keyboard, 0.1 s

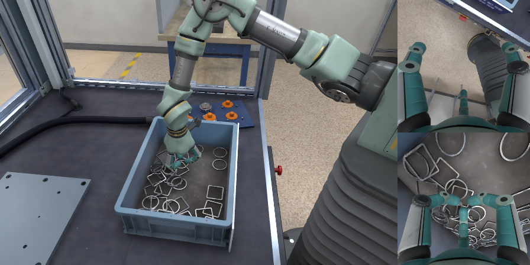R -57 652 604, 4 99 11, 36 9 -93, 17, tips 0 -17 133, 14 8 133, -15 8 133. L 303 325 21, 0 100 0, -74 0 68, 142, tips 0 82 147, 71 -41 147, -71 -41 147. Base. Camera 703, 0 65 76, 100 0 0

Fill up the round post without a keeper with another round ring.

R> r2 w1 q4 z28 thumb 0 -3 -1 index 4 1 0 middle -3 2 0
